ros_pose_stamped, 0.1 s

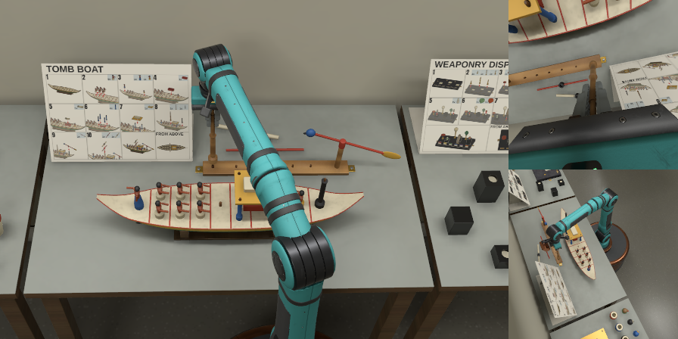R 630 105 226, 0 0 -100, 16 99 0, 11. Camera -588 331 1696, 57 -17 -81, -22 -97 5
pose: {position: {x: 0.6299, y: 0.1052, z: 0.2255}, orientation: {x: -0.082, y: -0.997, z: 0.000, w: 0.001}}
gripper: {position: 0.0109}

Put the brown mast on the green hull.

pose: {position: {x: 0.6096, y: 0.1069, z: 0.2680}, orientation: {x: -0.057, y: -0.998, z: 0.000, w: 0.002}}
gripper: {position: 0.0003}
